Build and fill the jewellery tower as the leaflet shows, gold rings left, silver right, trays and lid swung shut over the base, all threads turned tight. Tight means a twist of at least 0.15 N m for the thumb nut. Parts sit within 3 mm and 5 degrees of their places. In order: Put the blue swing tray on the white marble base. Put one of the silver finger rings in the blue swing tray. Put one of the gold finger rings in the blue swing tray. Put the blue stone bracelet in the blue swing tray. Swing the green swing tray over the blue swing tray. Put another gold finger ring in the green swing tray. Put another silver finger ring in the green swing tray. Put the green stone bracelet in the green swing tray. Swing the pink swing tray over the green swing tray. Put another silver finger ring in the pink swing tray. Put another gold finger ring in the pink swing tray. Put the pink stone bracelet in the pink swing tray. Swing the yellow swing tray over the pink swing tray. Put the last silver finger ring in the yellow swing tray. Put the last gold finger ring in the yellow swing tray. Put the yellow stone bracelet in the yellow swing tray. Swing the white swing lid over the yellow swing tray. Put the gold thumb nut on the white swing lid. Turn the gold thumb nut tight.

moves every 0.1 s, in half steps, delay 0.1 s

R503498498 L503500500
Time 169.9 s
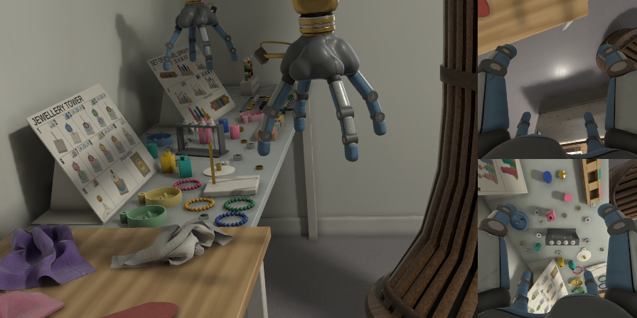C517 R461574764500600500530500404195t500390679i609500679m500609679r391500679e553511814 L528579527500600500471500596195t500610679i610500679m500390679r390500679e558503627

L502500499
L502498496
R503498500 L501494494500500503500
L498492491e503502490
L495490486497502502500e505504486
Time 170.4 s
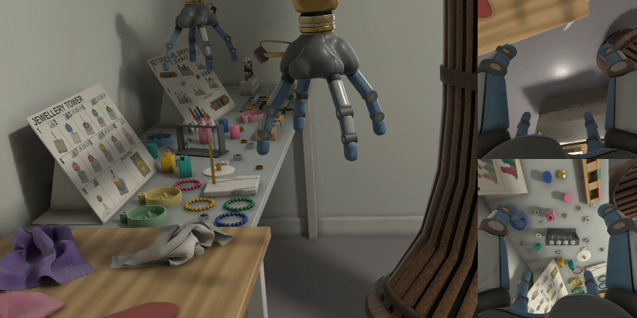C517 R461574764500600500530500404195t500390679i609500679m500609679r391500679e553511814 L528578526499600500470500596195t500610679i610500679m500390679r390500679e558502627

L492488483497502502500e505504484
L491486482498502504500e505502481
L490484480498502507500e505504481
L486482478496502508500e507504480
L485480477495504506500e510506477
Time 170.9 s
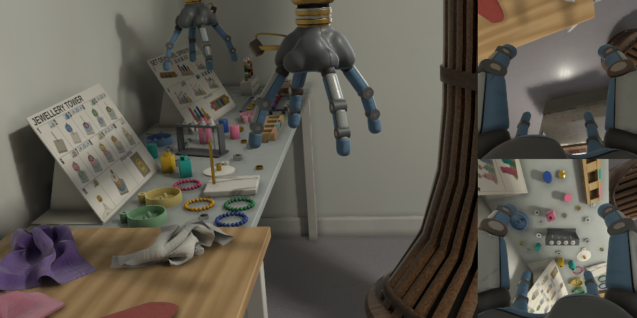C517 R461574764500600500530500404195t500390679i609500679m500609679r391500679e553511814 L524574521495600497472502596195t500610679i610500679m500390679r390500679e560504622

L483478475495504506500e511506474
L483478475496506508500e511508474
L482478476496506508500e512508473
L479478479496506508500e514508472
L478478481496508508500e515510471
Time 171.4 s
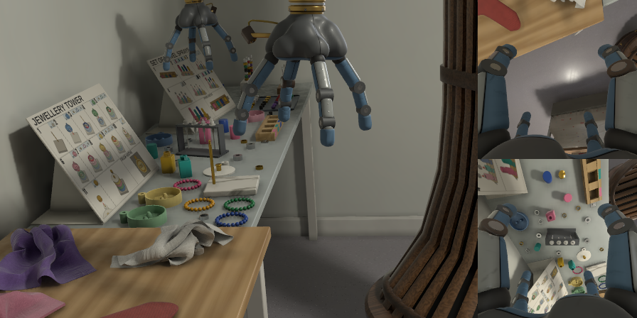C517 R461574764500600500530500404195t500390679i609500679m500609679r391500679e553511814 L518568514489599493477505597195t500610679i610500679m500390679r390500679e563507616

L479480483496508508500e517512469
L477482487499510508500e520510470
L478484491499510508500e521510469
L481488495499512506500e523512470
L480492500499512506500e523512470
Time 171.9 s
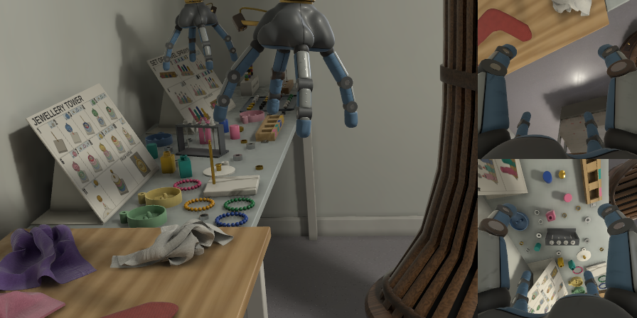C517 R461574764500600500530500404195t500390679i609500679m500609679r391500679e553511814 L512564511484598492485506599195t500610679i610500679m500390679r390500679e568510610

L481496505502512506500e525514471
L482498509502512506500e527514469
L486502511504514505500e527514469
L487504513504512505500e525510471
L488504511502510503500e525510471
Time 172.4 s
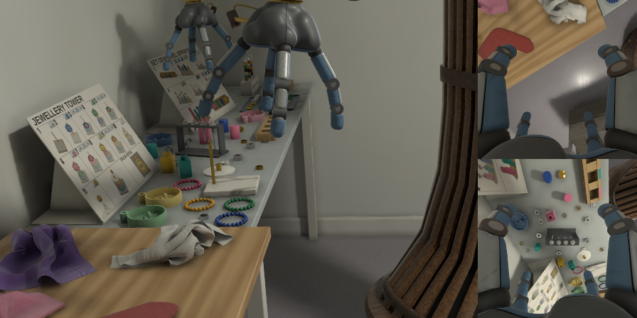C517 R462574764500600500530500404195t500390679i609500679m500609679r391500679e553511814 L506563513480598496497504600195t500610679i610500679m500390679r390500679e575514603

L490502510502508503500e527508469
L490498507501506504500e527506469
L491494504e525504471
L490492503501500504500e521502469
L488490501499500506500e521500469
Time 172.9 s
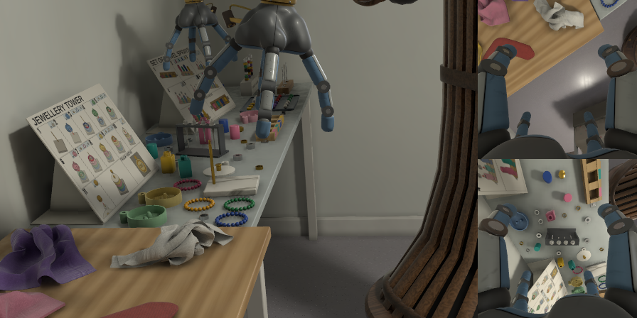C517 R462574764500600500530500404195t500390679i609500679m500609679r391500679e553511814 L502563516478598497502504600195t500610679i610500679m500390679r390500679e583517596

L486488501499498506500e521498469
L485488504499496506500e520496467
L486488505501496504500e520496467
L486488508501494504500e517492467
L484490509502492503500e516490468
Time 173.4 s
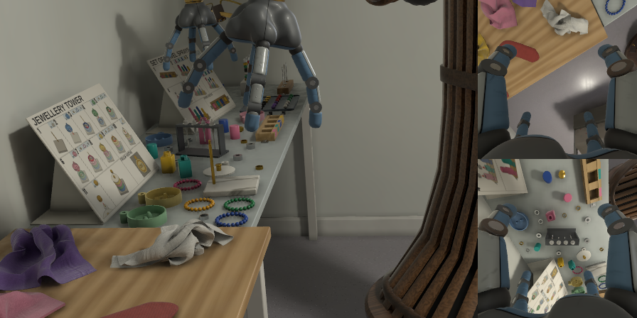C517 R462574764500600500530500404195t500390679i609500679m500609679r391500679e553511814 L497561517476597495499504600195t500610679i610500679m500390679r390500679e590518589

L486494511502492503500e516490468
L491498512504494502500e519490468
L495502514504494502500e519490468
L499506516506492501500e518490471
L503512518507492500500e518490471
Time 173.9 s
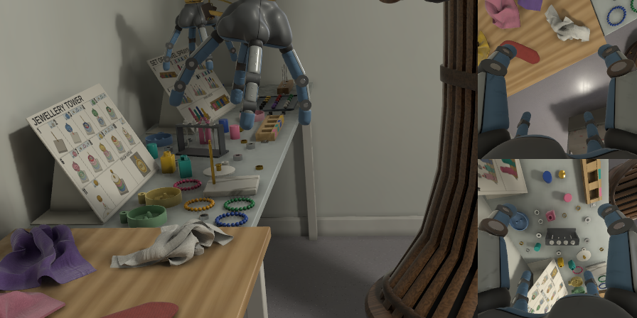C517 R461574764500600500530500404195t500390679i609500679m500609679r391500679e553511814 L494561521475597496491502600195t500610679i610500679m500390679r390500679e596517581

L506518518507492500500e518490471
L511522517508492497500e519490473
L516524518506490495500e518490474
L519526515506490495500e519490475
L521526514506490495500e518488474
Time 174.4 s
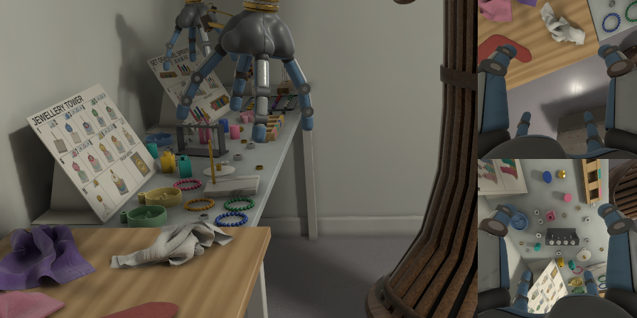C517 R461574764500600500530500404195t500390679i609500679m500609679r391500679e553511814 L496568526479598499481497598195t500610679i610500679m500390679r390500679e604515573

L523524510508488494500e517484472
L525522506508486494500e514482472
L526518501507484492500e512480473
L526514495505484494500e511478472
L530512490504484492500e510476470
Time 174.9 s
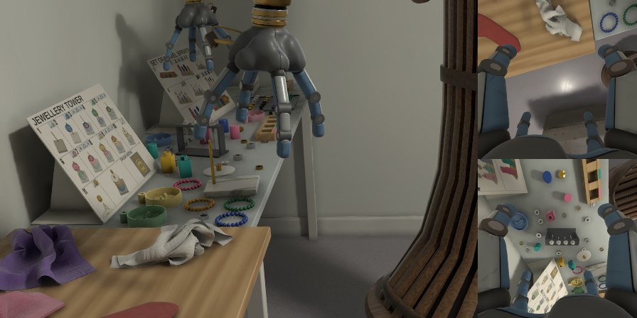C517 R462574764500600500530500404195t500390679i609500679m500609679r391500679e553511814 L502574527485599502469494595195t500610679i610500679m500390679r390500679e609513567

L532510486504482492500e510474470
L529506483502482493500e508474471
L530506480501482492500e505472474
R503498500 L533506480501482492500e505474474
L531504479500484493500e507476477
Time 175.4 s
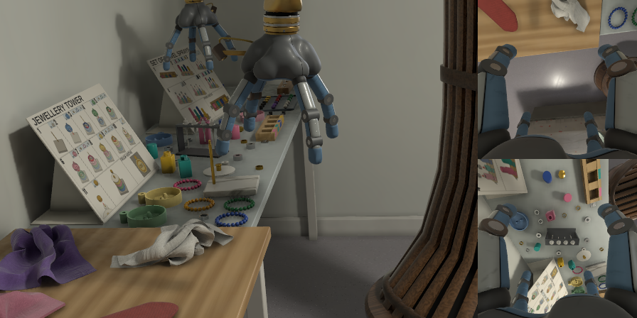C517 R462574764500600500530500404195t500390679i609500679m500609679r391500679e553511814 L510577523492600502452495588195t500610679i610500679m500390679r390500679e613507560

L530504480500484493500e504478482
L528504481501486494500e504478482
L527502482499488496500e502480483
L525502483499488496500e502482486
L522500489499490496500e497484490
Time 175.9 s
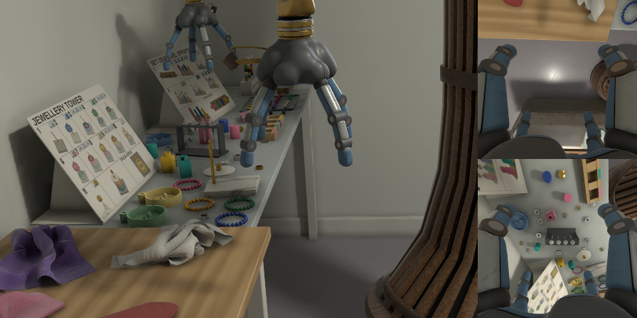C517 R462574764500600500530500404195t500390679i609500679m500609679r391500679e553511814 L517578517497600500440498580195t500610679i610500679m500390679r390500679e617502554

L518502491500492497500e496488491
L515500493500494497500e495490494
L511500494e492492496
hold
hold
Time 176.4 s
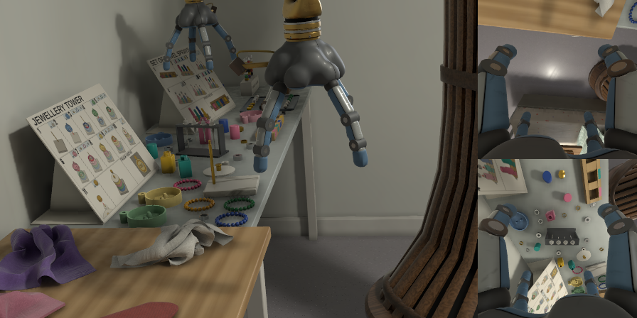C517 R462574763500600500530500404195t500390679i609500679m500609679r391500679e553511814 L521579515500600500436500577195t500610679i610500679m500390679r390500679e619500552

L502496503
hold
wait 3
L504498502
L504496502
hold
